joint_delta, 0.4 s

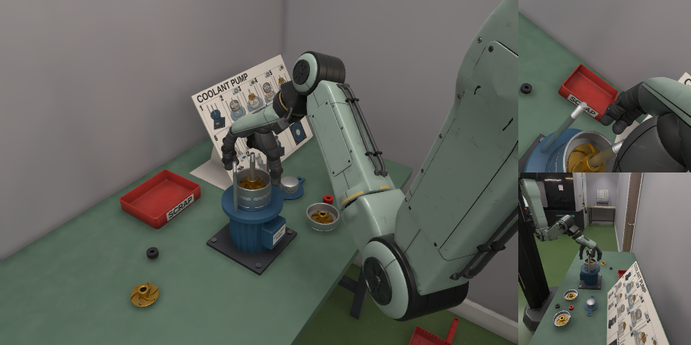R joints 34 4 116 22 -89 -32, 516 -185 211, -1 0 -100, 100 7 -1, 96, tips 19 -1 149, 31 113 150, 8 113 150, -13 48 79. Torso joints 755. Camera 85 327 678, 51 -63 -58, -77 -63 1

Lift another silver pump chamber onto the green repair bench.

R501484470502547481499t500500500i500500500m500500500r500500500
